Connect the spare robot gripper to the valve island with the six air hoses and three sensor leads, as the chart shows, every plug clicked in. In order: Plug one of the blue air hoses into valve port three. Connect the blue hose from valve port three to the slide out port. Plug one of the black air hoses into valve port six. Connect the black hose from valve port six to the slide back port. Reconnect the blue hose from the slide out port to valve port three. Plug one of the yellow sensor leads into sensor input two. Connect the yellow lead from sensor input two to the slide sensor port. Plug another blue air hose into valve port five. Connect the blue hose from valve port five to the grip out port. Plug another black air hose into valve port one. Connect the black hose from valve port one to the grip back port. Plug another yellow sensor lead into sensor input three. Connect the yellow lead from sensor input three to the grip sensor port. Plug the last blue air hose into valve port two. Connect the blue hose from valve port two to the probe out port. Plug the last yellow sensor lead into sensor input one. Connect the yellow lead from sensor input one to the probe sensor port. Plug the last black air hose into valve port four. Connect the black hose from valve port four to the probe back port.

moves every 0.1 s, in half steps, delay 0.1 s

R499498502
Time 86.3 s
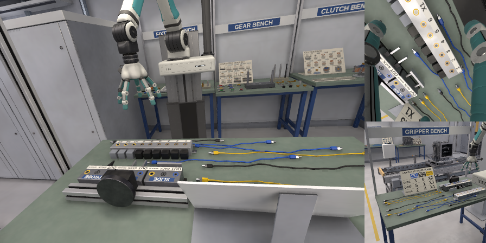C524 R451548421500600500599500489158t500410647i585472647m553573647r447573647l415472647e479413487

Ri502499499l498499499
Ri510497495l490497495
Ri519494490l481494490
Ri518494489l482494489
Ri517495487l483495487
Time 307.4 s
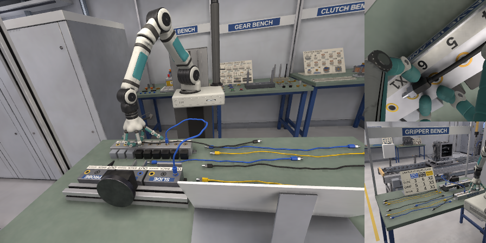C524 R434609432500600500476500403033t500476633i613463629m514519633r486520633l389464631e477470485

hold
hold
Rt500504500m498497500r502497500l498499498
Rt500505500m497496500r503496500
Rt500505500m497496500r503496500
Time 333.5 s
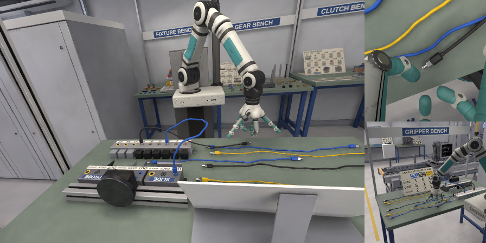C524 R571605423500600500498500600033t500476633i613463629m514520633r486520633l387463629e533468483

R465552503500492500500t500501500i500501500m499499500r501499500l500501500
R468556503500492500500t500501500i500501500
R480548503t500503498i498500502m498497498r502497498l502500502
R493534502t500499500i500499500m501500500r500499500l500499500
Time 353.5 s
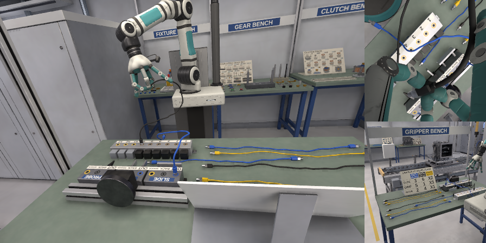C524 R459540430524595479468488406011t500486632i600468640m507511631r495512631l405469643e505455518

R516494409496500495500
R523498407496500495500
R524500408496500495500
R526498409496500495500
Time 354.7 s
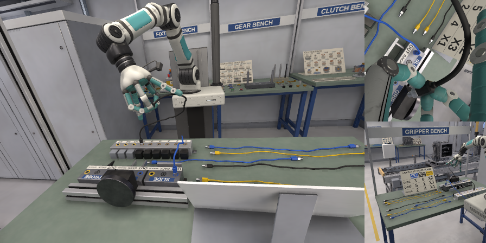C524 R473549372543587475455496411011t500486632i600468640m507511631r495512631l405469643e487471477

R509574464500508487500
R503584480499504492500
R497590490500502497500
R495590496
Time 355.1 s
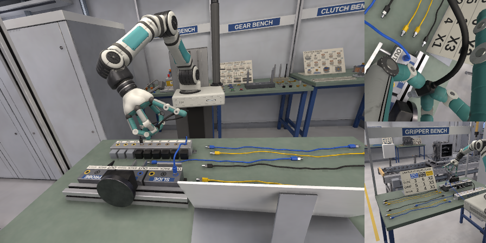C524 R475566365549583473451501413011t500486632i600468640m507511631r495512631l405469643e483478468

R497588498
R497582500
R499574502
R499560502
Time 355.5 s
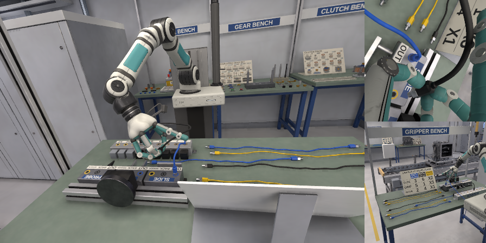C524 R474585364549583473451501413011t500486632i600468640m507511631r495512631l405469643e481485462

R500548503
R500530503
R500516503
hold
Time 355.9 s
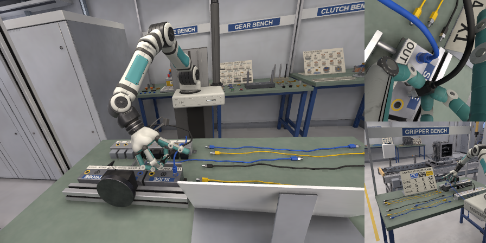C524 R474594364548583473451500413011t500486632i600468640m507511631r495512631l405469643e480488460

hold
R499498502
hold
hold
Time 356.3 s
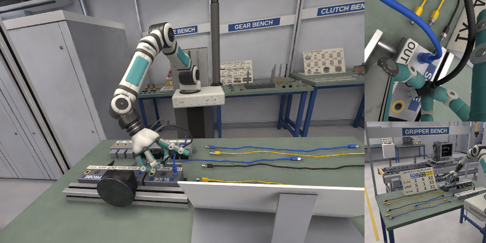C524 R474595364548583473451500413011t500486632i600468640m507511631r495512631l405468643e480488460

hold
hold
hold
hold
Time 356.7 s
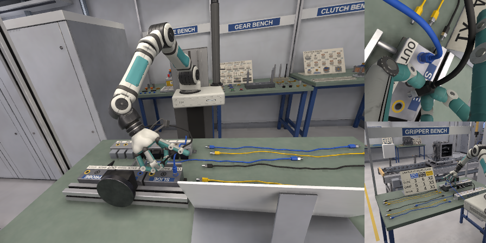C524 R474595364548583473451500413011t500486632i600468640m507511631r495512631l405468643e480488460

hold
hold
hold
hold
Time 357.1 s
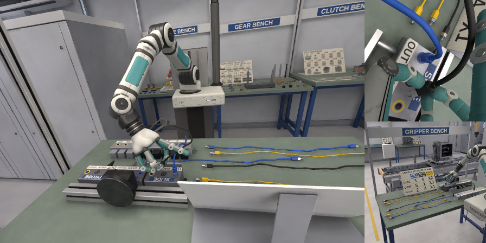C524 R474595364548583473451500413011t500486632i600468640m507511631r495512631l405468643e480488460

hold
hold
hold
hold
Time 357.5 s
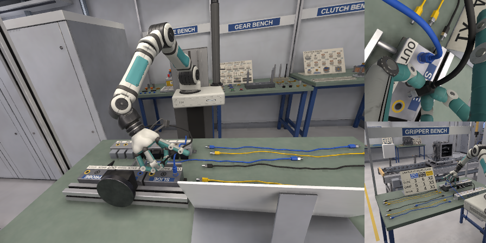C524 R474595364548583473451500413011t500486632i600468640m507511631r495512631l405468643e480488460

hold
hold
hold
hold
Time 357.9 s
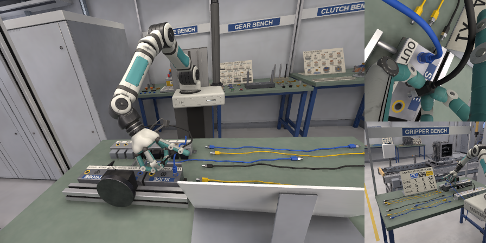C524 R474595364548583473451500413011t500486632i600468640m507511631r495512631l405468643e480488460

hold
hold
hold
hold
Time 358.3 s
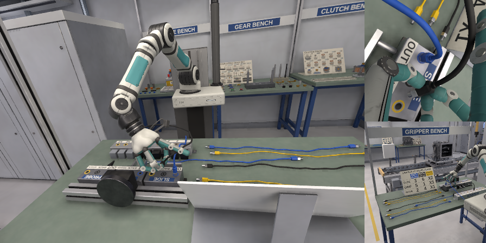C524 R474595364548583473451500413011t500486632i600468640m507511631r495512631l405468643e480488460

hold
hold
R500494503
R499488502
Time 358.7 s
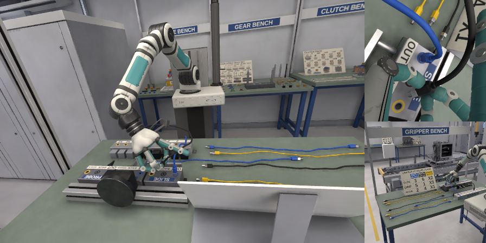C524 R474594364548583473451500413011t500486632i600468640m507511631r495512631l405468643e480488460

R497480500499498502500
R496474499502496504500
R488470493504492511500
R478470489507486518500
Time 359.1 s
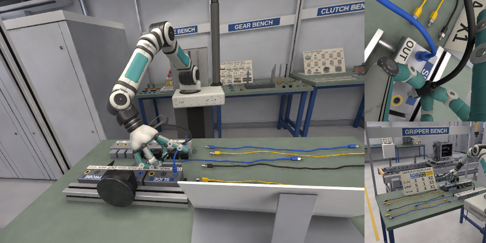C524 R473589363546586475453499411011t500486632i600468640m507511631r495512631l404468643e481487460

R471478485509478522500
R464484481511474526500
R464494481509474524500
R469502481509476522500
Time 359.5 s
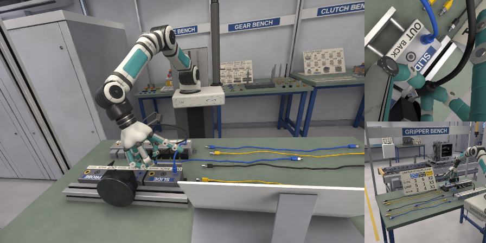C524 R465587360533594489470499405011t500486632i600468640m507511631r495512631l404469643e481493455

R472510484505480516500
R477514488503486512500
R483512492501490508500
R491506496501494506500
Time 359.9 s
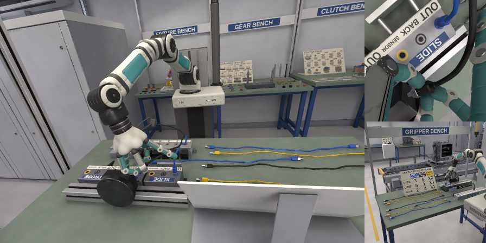C524 R460590357525597496482500402011t500486632i600468640m507511631r495512631l404469643e480500451

R496500499
hold
hold
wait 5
R498508503
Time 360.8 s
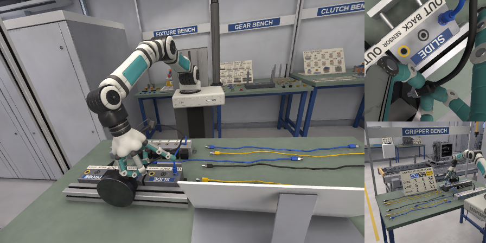C524 R460590356524597496482500402011t500486632i600468640m507511631r495512631l404469643e480501450

R493514502
R485512504
R476502505
R480498503
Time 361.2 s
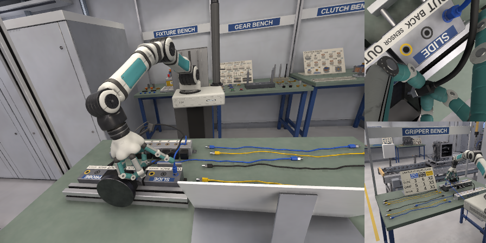C524 R457592356524597496483500402011t500486632i600468640m507511631r495512631l404469643e479503450

R487496500
R487494498
R487492498
R486490499
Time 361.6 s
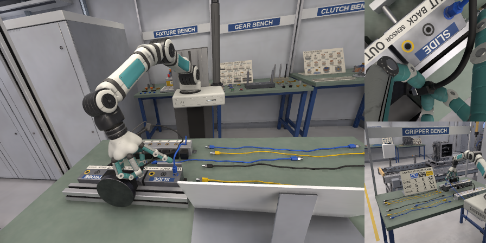C524 R456591356524597496483501402011t500486632i600468640m508511632r496512632l404469643e478504449

R484490501
R486492502
hold
hold
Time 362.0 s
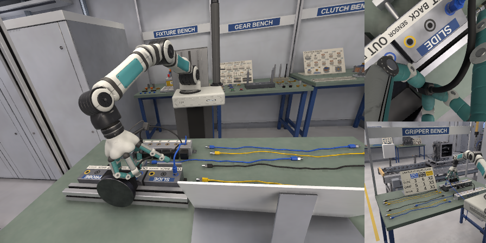C524 R454590355524597496482500402011t500486632i600468640m508511632r496513632l404468643e477504449

R496498502
hold
hold
hold
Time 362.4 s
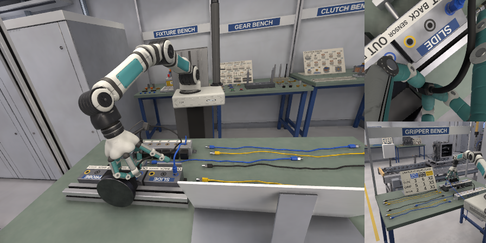C524 R455590355524597496482500402011t500486632i600468640m508511632r496513632l404468643e477505449

hold
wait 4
R493494500
R488492499
R487490498
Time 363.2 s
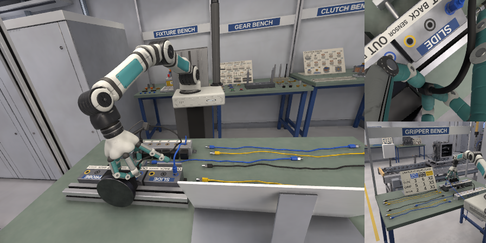C524 R454590355524597496482500402011t500486632i600468640m508511632r496512632l404468643e477505449

R488492499
R492494501
R492494501
R493494500
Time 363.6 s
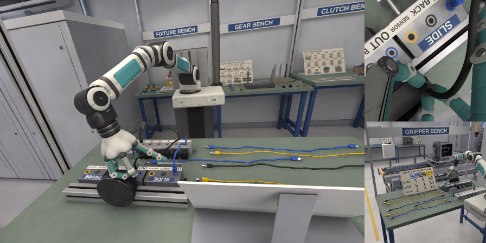C524 R452589354524597496483501402011t500486633i600468640m508511632r496512632l404468643e476506449

hold
hold
hold
hold
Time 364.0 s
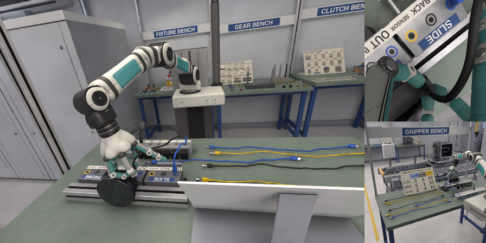C524 R452589354524597496483501402011t500486633i600468640m508511632r496512632l404468643e476507449

hold
hold
hold
hold
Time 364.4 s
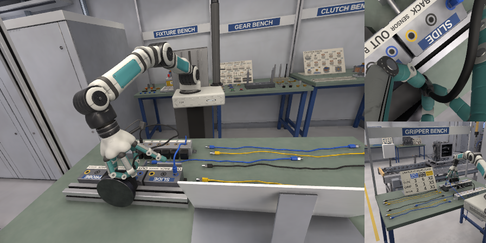C524 R452589354524597496483501402011t500486633i600468640m508511632r496512632l404468643e476507449

R499494502
R503492502
R510486503498504499500
R519480504496508495500
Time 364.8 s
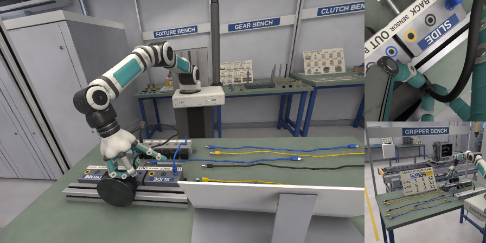C524 R453588354525597496481500402012t500486633i600468640m508511632r495512632l404468642e477505449

R529478512494514491500
R537476518494518488500
R543482523494520485500
R546492525493522482500
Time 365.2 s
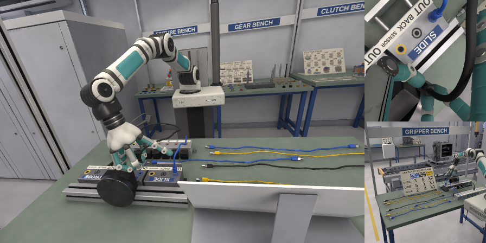C524 R461584357532594488469498405012t500486633i600468640m508511632r495512632l404468642e479495454

R547500531493522482500
R549504532495522484500
R544510528496518485500
R535518524497514488500
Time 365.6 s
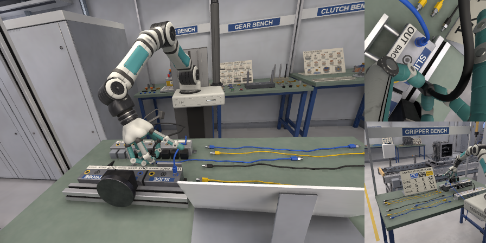C524 R471585362540589478454499411012t500486633i600468640m508511632r495512632l404468642e482485461

R521524516497508490500
R511530508499504494500
R504532505
R500528503
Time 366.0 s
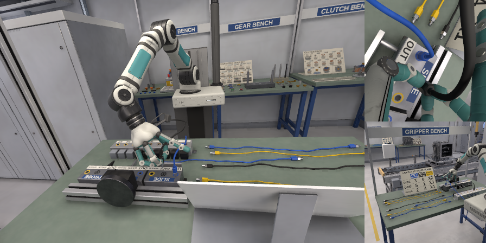C524 R474591364543587476450500413012t500486633i600468640m508511632r495512632l404468642e482486461

R499520502
R499512502
R500504503
hold
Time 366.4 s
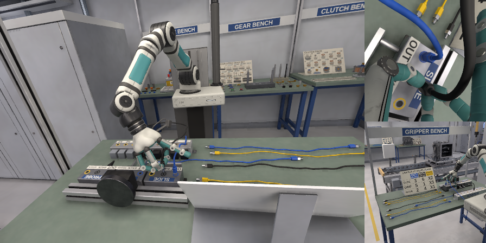C524 R474595364543587476451500413012t500486633i600468640m508511632r495512632l404468642e482487460

hold
hold
R500498503506500505500
R501498506510500510500
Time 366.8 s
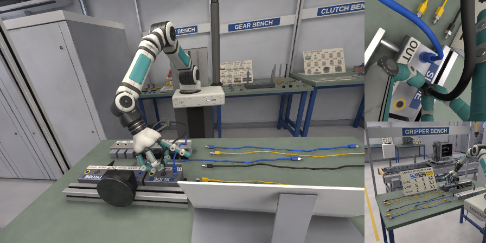C524 R474595364542588477450501413012t500486633i600468640m508511632r495512632l404468642e482487460

R502506504508500509500
R500514503
R498516503
R498508503
